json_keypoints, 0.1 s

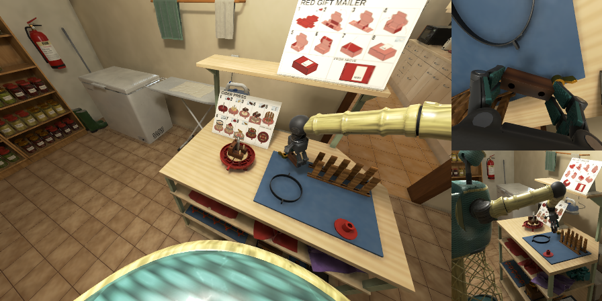R 798 -128 100, 16 -20 -97, 78 62 1, 87. Base. Camera 127 27 711, 68 25 -69, 34 -94 0
{"arm": {"points": [778.0, -103.8, 216.4, 755.9, -161.1, 100.2, 839.7, -94.0, 100.8]}, "base": [0.0, 0.0, 0.000]}

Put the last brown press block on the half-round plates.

{"arm": {"points": [776.2, -57.5, 245.4, 750.5, -109.2, 129.4, 833.7, -58.5, 129.3]}}
